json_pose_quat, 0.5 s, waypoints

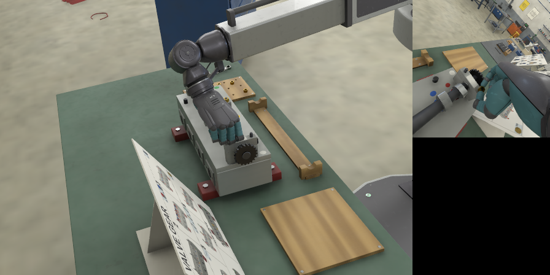R 769 186 146, -1 -1 -100, -34 94 -1, 0, tips 17 34 104, 19 61 105, 7 36 87, -8 31 78, -18 32 70. Base. Camera 1052 1185 850, -19 -81 -55, -95 30 -12
{"arm": {"position": [0.769, 0.186, 0.146], "rotation": [0.004, 0.174, -0.985, 0.005], "gripper": 0.000, "thumb": [0.017, 0.034, 0.104], "index": [0.019, 0.061, 0.105], "middle": [0.007, 0.036, 0.087], "ring": [-0.008, 0.031, 0.078], "little": [-0.018, 0.032, 0.070]}, "base": [0.000, 0.000, 0.000]}

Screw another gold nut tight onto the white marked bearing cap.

{"arm": {"position": [0.768, 0.183, 0.146], "rotation": [0.001, -0.346, -0.938, 0.002], "thumb": [0.018, 0.041, 0.101], "index": [0.020, 0.054, 0.101], "middle": [0.007, 0.032, 0.079], "ring": [-0.008, 0.029, 0.071], "little": [-0.016, 0.031, 0.062]}}
